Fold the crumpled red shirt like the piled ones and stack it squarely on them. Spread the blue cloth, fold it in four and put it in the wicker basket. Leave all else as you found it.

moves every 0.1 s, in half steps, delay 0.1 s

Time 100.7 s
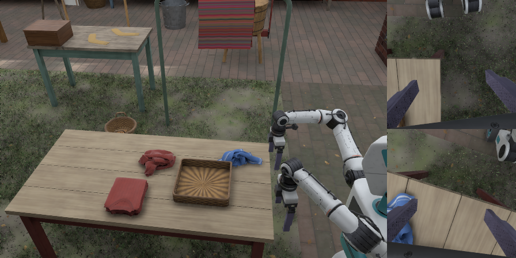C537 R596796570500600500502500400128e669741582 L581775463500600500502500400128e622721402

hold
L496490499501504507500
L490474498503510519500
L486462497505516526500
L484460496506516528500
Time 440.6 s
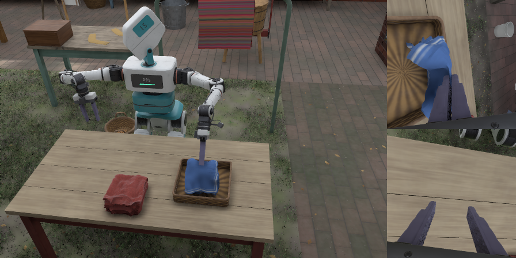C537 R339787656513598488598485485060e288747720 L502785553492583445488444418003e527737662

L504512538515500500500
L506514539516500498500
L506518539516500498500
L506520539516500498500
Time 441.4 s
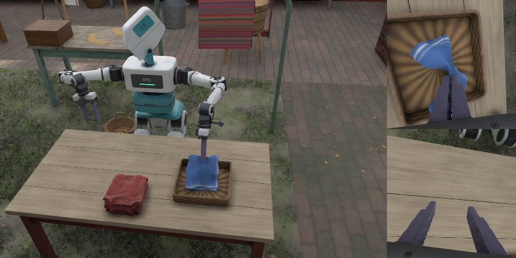C537 R338787656513598488598485485060e288747720 L504792568494593465486464408003e529736664

L505530530514500497500
L506530528514500497500
L503530525513500499500
L504530523512500498500
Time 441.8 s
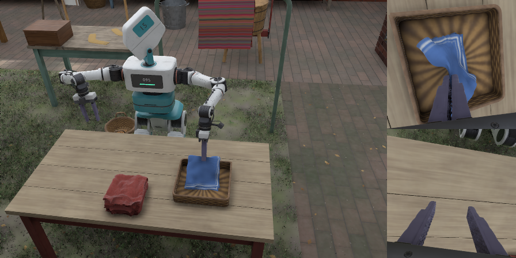C537 R339787656513598488598485485060e288747720 L505800576496597476486476404003e529738664

L503530519510500497500
L502532516510500497500
L501532513509500499500
L502530512509500499500
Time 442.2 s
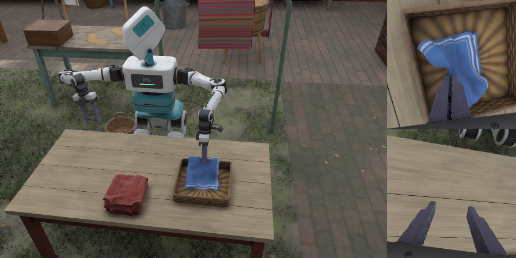C537 R339787656513598488598485485060e288747720 L505807579498598483485483403003e529740663

L501528509507500499500
L500516506504500500500
hold
L500500500
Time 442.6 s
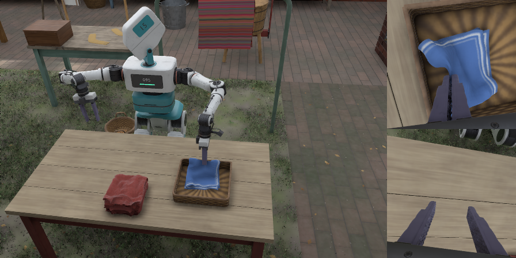C537 R339787656513598488598485485060e288747720 L506811581498599486486486402003e528741662

hold
hold
hold
hold
L500500500497500501500e506492507
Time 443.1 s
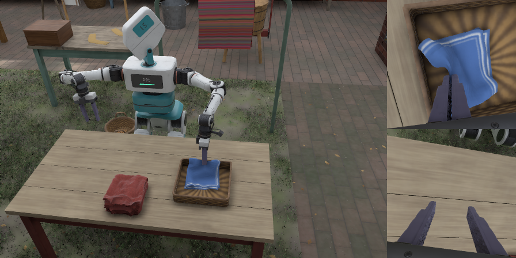C537 R339787656513598488598485485060e288747720 L506811581498599486486486402003e528741662

L500502500494500500500
L501504498493500501500
L499506497493500501500
L499510497491500501500
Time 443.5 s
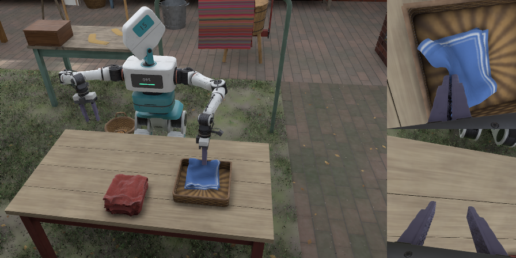C537 R339787656513598488598485485060e288747720 L506811580497598482486481403003e530741664

L499512497491500501500
L501514496490500503500
L500514496490500503500
L501514496491500501500
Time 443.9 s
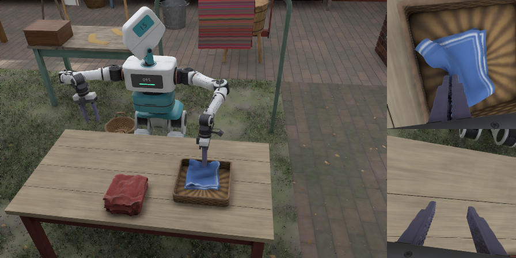C537 R339787656513598488598485485060e288747720 L505814580496597475486475404003e534742667

L500516496491500501500
L500520496491500501500
L500520496491500501500
L500518496493500501500
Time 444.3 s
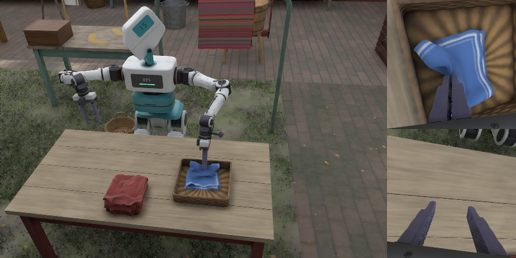C537 R339787656513598488598485485060e288747720 L505818578496595468486467407003e537744669

L499518497495500502500
L499510497
hold
hold
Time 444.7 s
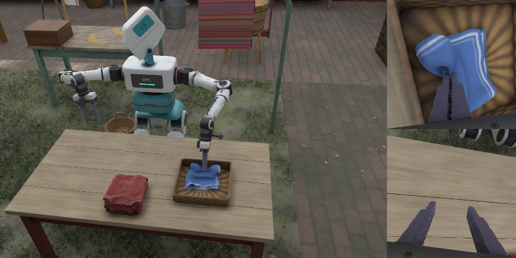C537 R338787656513598488598485485060e288747720 L505820578495594465486465407003e537746670

hold
L501494498
L501486498
L499478497498500499500
L500472496
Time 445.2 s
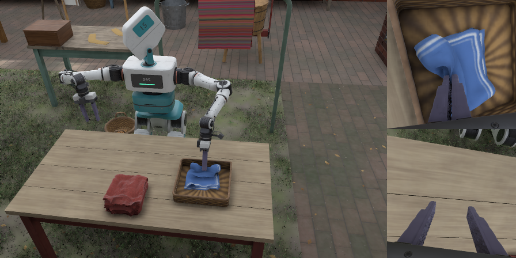C537 R339787656513598488598485485060e288747720 L505818578495594465486465407003e537745670

L500468496
L497466492499500502500
L498462488497500501500
L499460487e493482497
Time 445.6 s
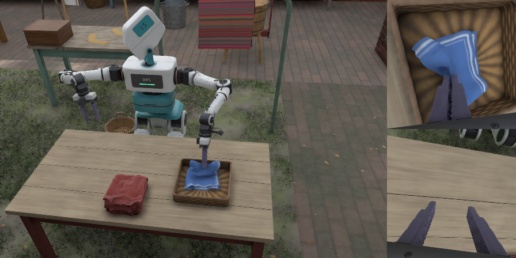C537 R339787656513598488598485485060e288747720 L505811576495593464487464408003e537743670

L497456486496500500500e494482498
L499452482494500500500e496482500
L499448476491500501500
L497448471488500502500
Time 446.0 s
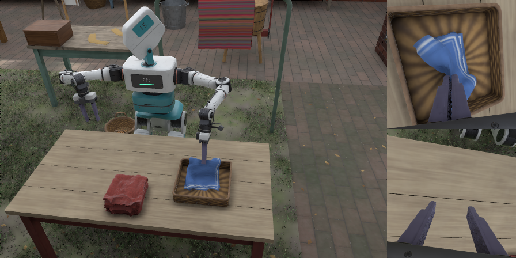C537 R339787656513598488598485486060e288747720 L505800572494591460487459410003e535739669

L493446465486500503500
L494446461484500502500
L495450459485500500500
L494454457487500501500
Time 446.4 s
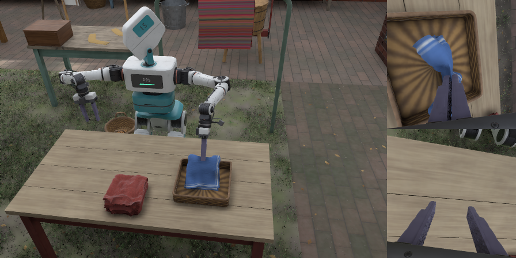C537 R339787656513598488598485485060e288747720 L503788564493586450487450415003e533737668

L493458454484500502500
L493462454481500503500
L493466452481500503500
L493468452484500502500e480490486
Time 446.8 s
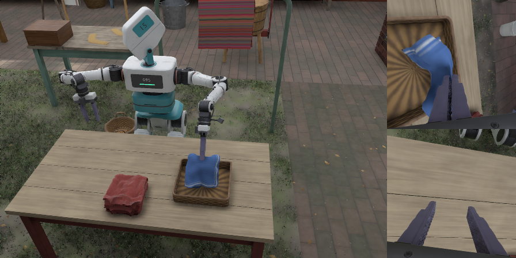C537 R339787656513598488598485485060e288747720 L502779553491580440488439421003e530736665

L494476455484500502500
L496482457484500502500
L496492462485500500500
L494498465487498501500
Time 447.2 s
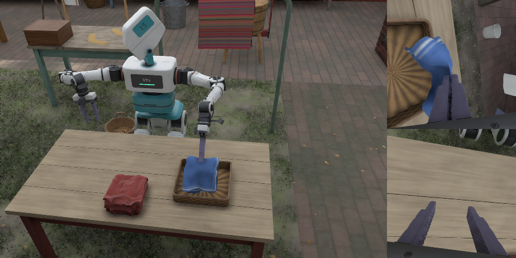C537 R339787656513598488598485485060e288747720 L500776544490572432489431428003e526736662

L494502472490500503500
L497500475491500501500
L497502480491500501500
L499502482493500501500
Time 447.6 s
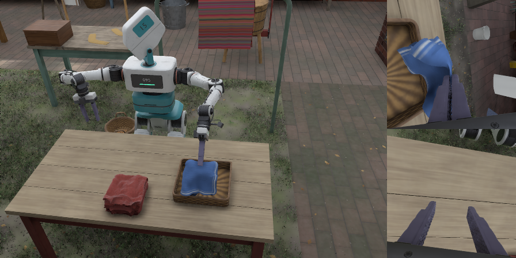C537 R339787656513598488598485485060e288747720 L499776539489568427490427433003e524738660

L500504485496500500500
L498504488496500500500
hold
hold
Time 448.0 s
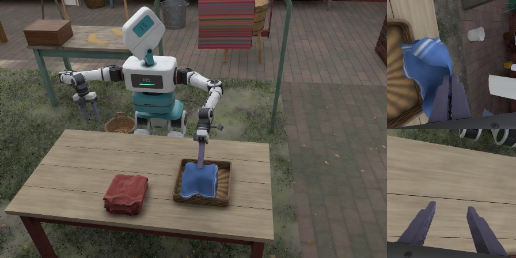C537 R339787656513598488598485485060e288747720 L499777536489565425490424436003e524739660

L500500500
hold
hold
hold
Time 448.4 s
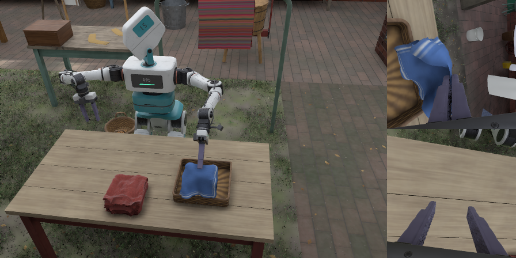C537 R339787656513598488598485485060e288747720 L499777536489565425490424436003e524739659

hold
hold
hold
hold
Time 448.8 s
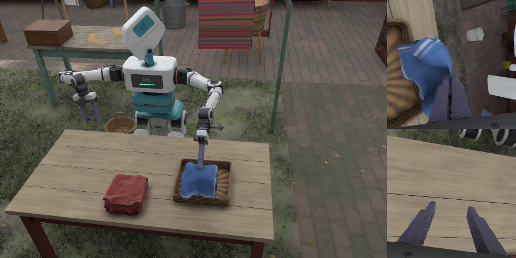C537 R339787656513598488598485485060e288747720 L499777536489565425490424436003e524739659

hold
hold
hold
hold
L501504503503500499500
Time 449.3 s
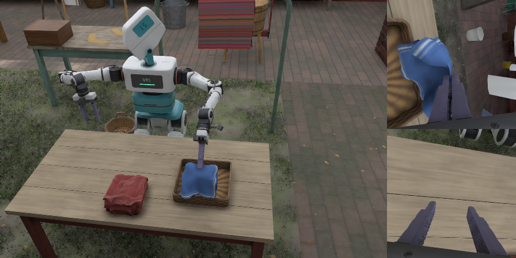C537 R339787656513598488598485485060e288747720 L499777536489565425490424436003e524739659

L500510504504500500500
L500514506506500500500
L501516507507500499500
L501516509507500499500
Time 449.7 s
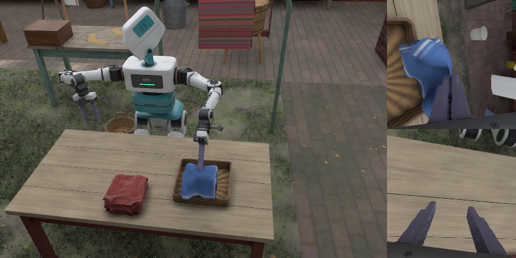C537 R339787656513598488598485485060e288747720 L499780537489569428490428432003e523740659

L503516510507500499500
L502514512509500499500
L500512515509500499500
L501512518509500499500
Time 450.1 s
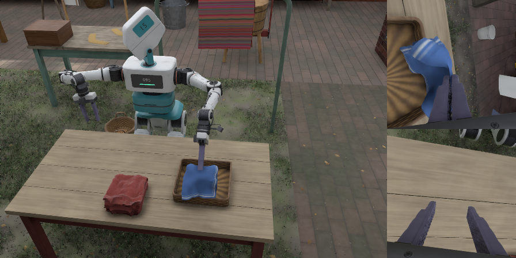C537 R339787656513598488598485485060e288747720 L499782540490573432489431428003e522740659

L504512521512500498500
L506512524512500498500
L503512525512500498500
L504514527512500498500
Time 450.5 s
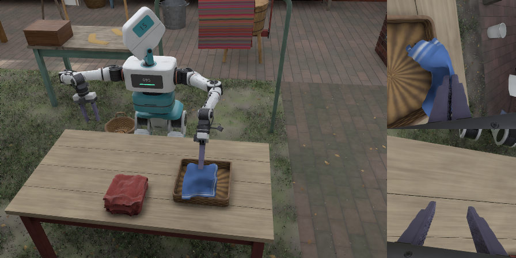C537 R339787656513598488598485485060e288747720 L500785545491578439489438422003e523739659

L504514527512500498500
L505514526512500498500e503492503
L502516527513500499500e499490502
L502518527513500499500
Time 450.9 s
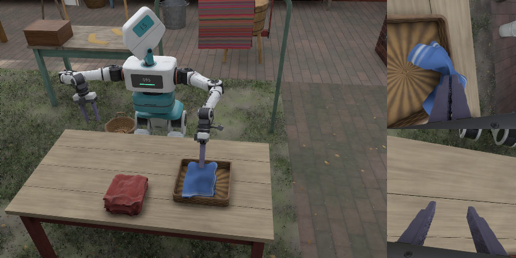C537 R339787656513598488598485485060e288747720 L501789551492584446488445417003e524738660

L502518527513500499500
L504520527514500497500
L504520527514500497500
L503522525513500499500
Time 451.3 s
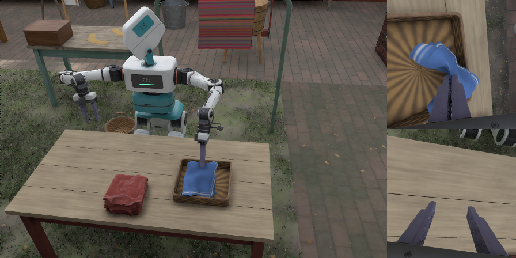C537 R339787656513598488598485485060e288747720 L502793557493589455487454412003e524738660

L504526523513500499500
L504528523512500498500
L503528525512500498500
L503530525514500497500
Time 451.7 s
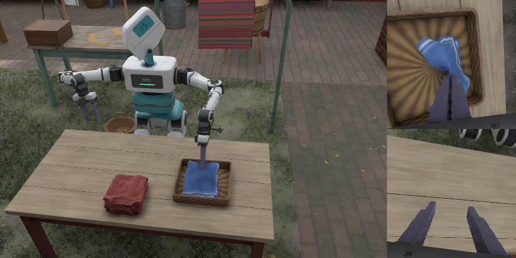C537 R339787656513598488598485485060e288747720 L503799562494593463487463408003e524739660

L504530523513500499500
L502528522512500498500
L504528523510500497500
L504528521509500499500
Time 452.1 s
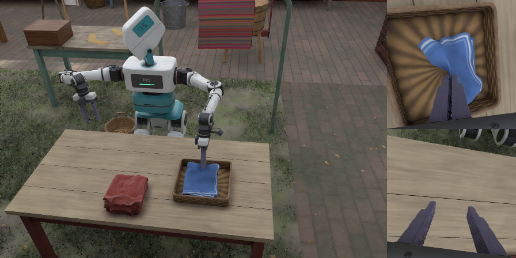C537 R339787656513598488598485485060e288747720 L504806568496596472486472405003e524741659

L504528521509500499500
L503526520507500499500
L503526519507500499500e503500503
L503524519506500500500
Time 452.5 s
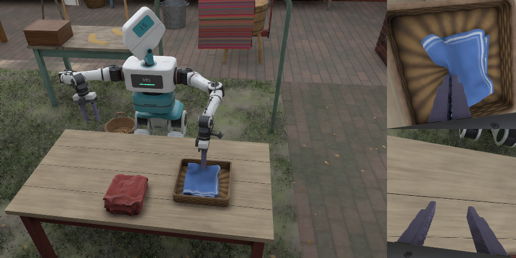C537 R339787656513598488598485485060e288747720 L504812572497597477486477404003e525743660

L502522516504500500500
L502524516504500500500
L500522515504500500500
L501518513504500500500
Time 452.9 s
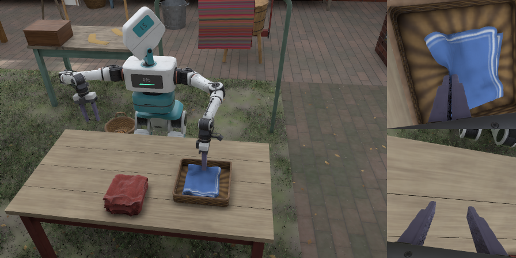C537 R339787656513598488598485485060e288747720 L505817575497598480486480403003e527744661

L504516512505500498500
L501512507
L499504502
hold
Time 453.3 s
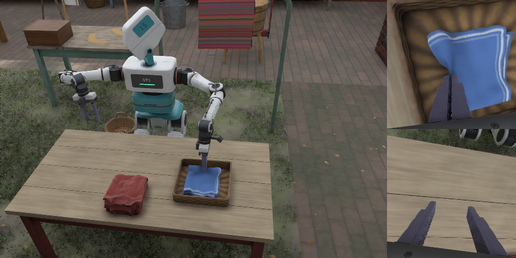C537 R339787656513598488598485485060e288747720 L505819577498598482486482403003e526745661

hold
L500506504502500501500
L501512509
L502516512503500499500
L504518512504500500500
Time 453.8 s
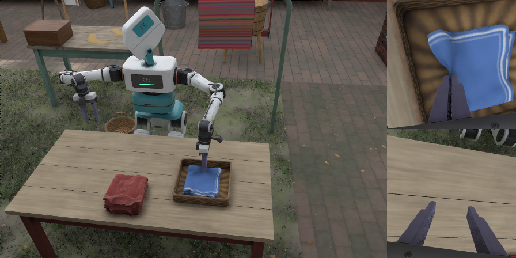C537 R339787656513598488598485485060e288747720 L505821578498599484486483402003e527745661

L504518512504500500500
L502516512504500500500
L500516511
L501514509503500499513
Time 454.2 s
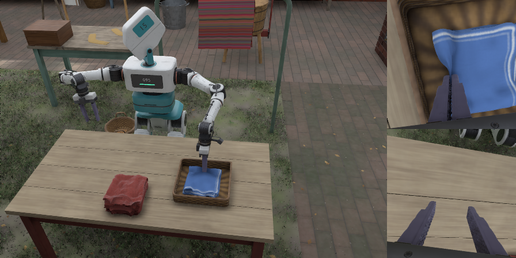C537 R339787656513598488598485485060e288747720 L506824581498599486486486402003e528747661

L501510507504500500500
L500506506507500499520
L500502504509500499500
L502500505511500500500
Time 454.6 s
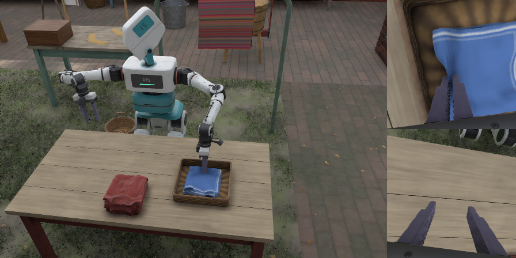C537 R339787656513598488598485485060e288747720 L506826582499600490485490402023e526748660

L501496507509500499500
L500490506507500499500
L500478504
L499466502
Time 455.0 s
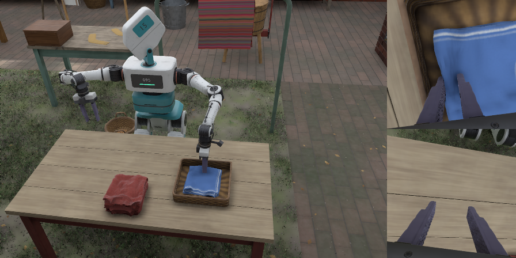C537 R339787656513598488598485485060e288747720 L506824583499600496486496401023e524747658

L500456500498500499503e504476506
L501452498496500500507e508474507
L500450500496500500500e511478511
L500448500493500501506e516478515
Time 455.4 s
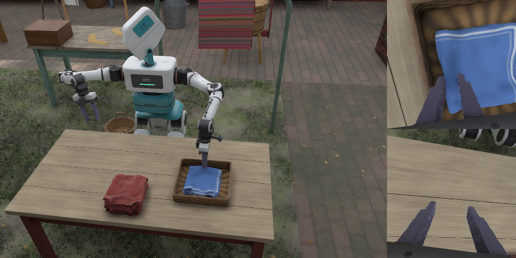C537 R339787656513598488598485485060e288747720 L506815583499600494486494401030e525742660

L500448500491500501500e519478518
L500450500491500501504e517478517
L500456500493500501500
L500464500493500501500
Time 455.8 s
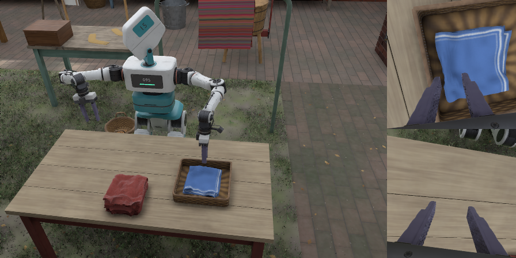C537 R339787656513598488598485485060e288747720 L506803583498599488485488402040e529737664

L500478500
hold
L500500500
hold
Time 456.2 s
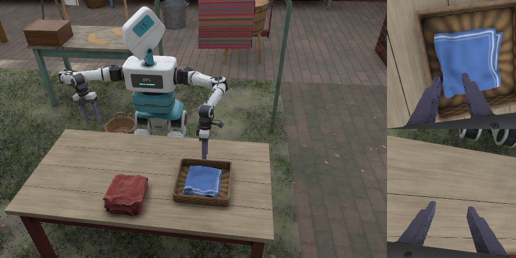C537 R339787656513598488598485485060e288747720 L506799583498599485486485402040e530737665

L499500504500500500504
L488492519499500502500
L478482539497500503510
L470474555497500503500
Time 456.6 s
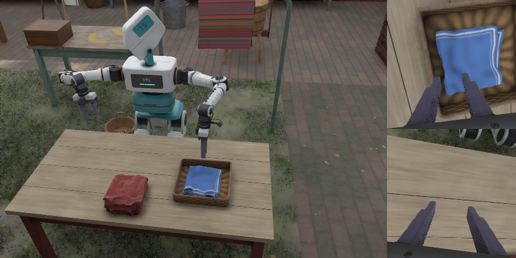C537 R339787656513598488598485485060e288747720 L504798588497599484486484402050e534736668

L463472565499502504507
L460470572498502506500
L458468578498500506507
L455464581498500506500e527492539
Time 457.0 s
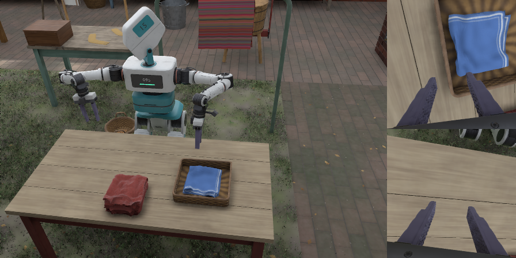C537 R339787656513598488598485485060e288747720 L495791603494598481486480403064e542736677

L452464582498502506506
L454466583500502506500
L455466579500502506506
L458468574498500506500
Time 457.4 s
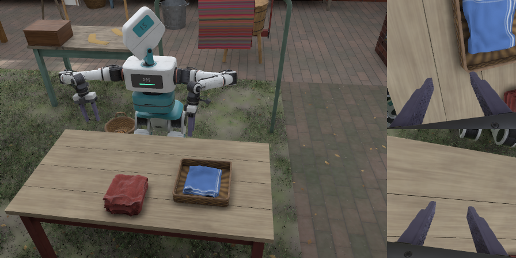C537 R339787656513598488598485485060e288747720 L484782623489597478486477404076e546735684

L460470568498500506504
L465476559
L472480547501502503500
L484488528
